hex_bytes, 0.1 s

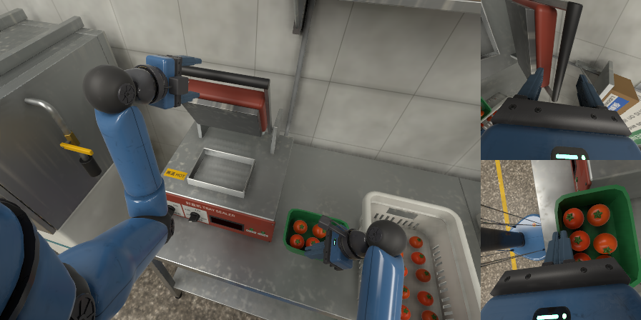R 197 707 267, -50 85 18, 30 -3 95, 3. L -110 324 529, 43 40 81, 12 -91 39, 65. Camera 903, 0 76 65, 100 0 0

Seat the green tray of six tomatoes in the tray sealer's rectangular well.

8F48947D1800800800FF08008008008008008004DD
